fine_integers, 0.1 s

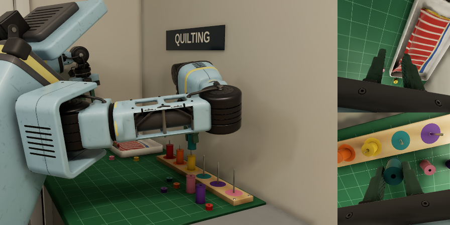R 516 -369 142, 10 -8 -99, -60 -80 0, 28. L 672 149 197, 15 -9 -98, 83 -54 17, 28. Base. Camera -527 -767 418, 90 41 -17, 42 -91 0
51581,-36939,14231,29317,-9753,1932,2842,67225,14927,19664,26243,14284,1312,2772,0,0,0

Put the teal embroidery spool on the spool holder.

52504,-39780,14117,29306,-9742,1987,2559,67221,14939,19600,26248,14287,1309,2772,6,0,-4
